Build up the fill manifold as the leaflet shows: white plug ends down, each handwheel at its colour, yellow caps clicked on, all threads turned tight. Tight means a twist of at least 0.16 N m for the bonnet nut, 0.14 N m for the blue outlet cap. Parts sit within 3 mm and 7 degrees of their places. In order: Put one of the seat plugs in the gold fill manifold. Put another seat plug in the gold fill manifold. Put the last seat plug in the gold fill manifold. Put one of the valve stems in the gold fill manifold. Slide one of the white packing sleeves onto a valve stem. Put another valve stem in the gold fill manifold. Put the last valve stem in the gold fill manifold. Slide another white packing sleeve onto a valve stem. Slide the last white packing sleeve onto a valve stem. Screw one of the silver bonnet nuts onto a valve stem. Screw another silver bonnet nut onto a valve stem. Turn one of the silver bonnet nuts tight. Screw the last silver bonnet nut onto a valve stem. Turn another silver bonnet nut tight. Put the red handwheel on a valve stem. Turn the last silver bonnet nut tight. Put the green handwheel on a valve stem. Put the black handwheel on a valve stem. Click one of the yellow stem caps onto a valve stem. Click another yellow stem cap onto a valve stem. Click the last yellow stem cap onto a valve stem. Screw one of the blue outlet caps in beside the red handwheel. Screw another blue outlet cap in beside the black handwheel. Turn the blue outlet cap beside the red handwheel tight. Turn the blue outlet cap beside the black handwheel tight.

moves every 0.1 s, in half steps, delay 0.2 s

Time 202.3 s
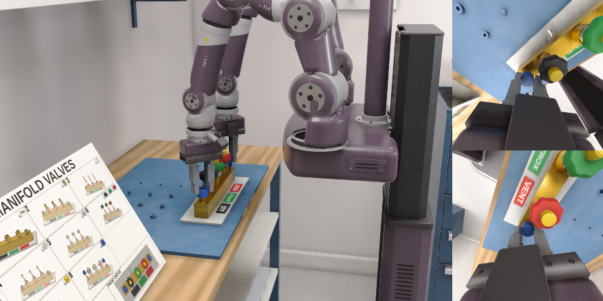C517 R497630633500600500409500459027e522508632 L481629572499600500591500541027e507508558

hold
hold
hold
R502502499500550500504 L501502497500550500504
R502502499500600500500 L501502497500600500500
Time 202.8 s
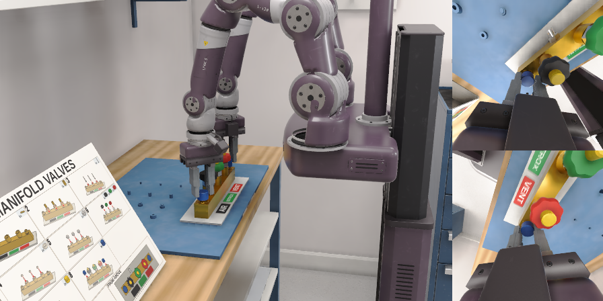C517 R497630633500600500409500459027e522508632 L482631572499600500591500541027e506509559

R502502499500620500500 L501502497498620501500
R501502497500622500500 L501500497498620501500
R499502498500622500500 L499500498500620500500
R499500498500614500500 L499500498500614500500
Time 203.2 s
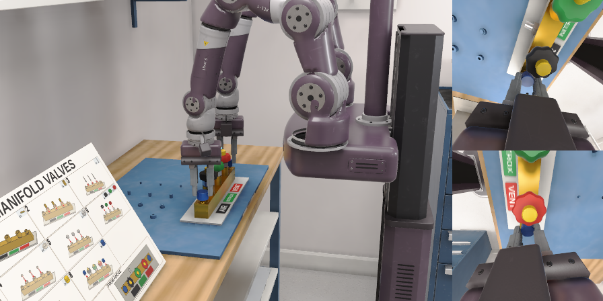C517 R497630633500600500400500504027e522508632 L482631572500600500600500496027e506509559

R499500498500572500500 L499500498500572500500
R500500500500518500510 L499500498500518500510
R499500498501454502506 L499500498500454500505
R501500497500406500500 L499500498500404500500
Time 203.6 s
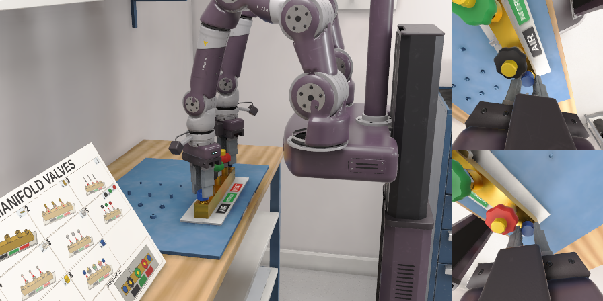C517 R497630633500600500438500579027e522508632 L482631572500600500562500422027e506509559

R503498497500384500500 L502498499501384502500
R504498499500380500500 L504498499498380501500
R502498499500378500500 L504498499500378500500
R502500499500388500500 L502498499500388500500
